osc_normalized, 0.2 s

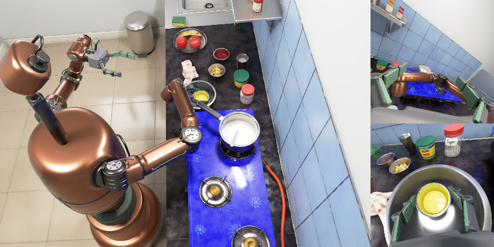R 769 -79 46, 71 -21 -67, -29 -96 0, 95. L 454 81 490, 42 -90 -7, -86 -42 28, 138. Camera -34 -856 1626, 33 39 -86, 68 -73 -7

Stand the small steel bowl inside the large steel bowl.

[0.000, 0.000, 0.000, 0.000, 0.000, 0.000, -0.54, 0.000, 0.000, 0.000, 0.000, 0.000, 0.000, -1.00]
